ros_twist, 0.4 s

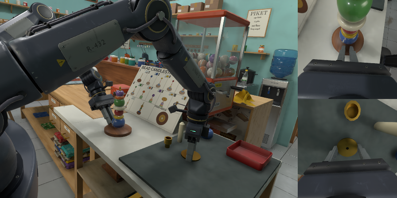R 614 -232 21, 0 0 -100, 89 45 0, 63. L 506 130 34, 14 -64 -76, -98 -21 0, 13. Base. Camera 103 -543 355, 66 71 -26, 75 -66 9

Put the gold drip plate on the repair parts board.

right_twist: {linear: {x: -0.001, y: -0.001, z: -0.002}, angular: {x: 0.00, y: 0.00, z: 0.00}}
right_gripper: {position: 0.080}
left_twist: {linear: {x: 0.000, y: 0.000, z: 0.000}, angular: {x: 0.00, y: 0.00, z: 0.00}}
left_gripper: {position: 0.013}
cmd_vel: {linear: {x: 0.000, y: 0.000}, angular: {z: 0.000}}
